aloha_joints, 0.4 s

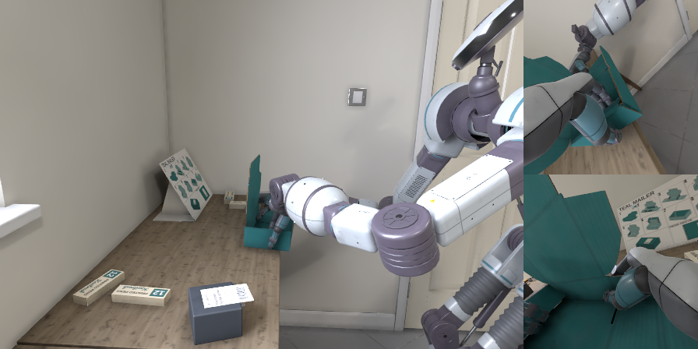R joints 38 22 17 85 81 -59 -5, 771 -376 815, 28 82 -50, 96 -18 24, 0, tips 24 46 153, 33 65 155, 7 62 151. L joints 90 22 -79 92 73 -51 -41, 711 -155 815, 30 -5 -95, 15 99 -1, 62, tips 22 -17 153, 29 -99 155, 6 -99 155. Torso joints 441. Base. Camera 794 1027 1333, -3 -97 -24, -100 3 1
[1.563, 0.390, -1.370, 1.606, 1.282, -0.894, -0.713, 0.52, 0.022, -0.017, 0.153, 0.029, -0.099, 0.155, 0.006, -0.099, 0.155, 0.661, 0.390, 0.297, 1.492, 1.422, -1.026, -0.094, 0.00, 0.024, 0.046, 0.153, 0.033, 0.065, 0.155, 0.007, 0.062, 0.151, 0.441, 0.000, 0.000, 0.000]

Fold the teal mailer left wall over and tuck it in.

[1.562, 0.396, -1.369, 1.609, 1.282, -0.895, -0.715, 0.45, 0.022, -0.027, 0.153, 0.030, -0.099, 0.155, 0.006, -0.098, 0.155, 0.661, 0.390, 0.297, 1.491, 1.424, -1.027, -0.100, 0.00, 0.025, 0.076, 0.140, 0.029, 0.044, 0.144, 0.007, 0.053, 0.145, 0.441, 0.000, 0.000, 0.000]
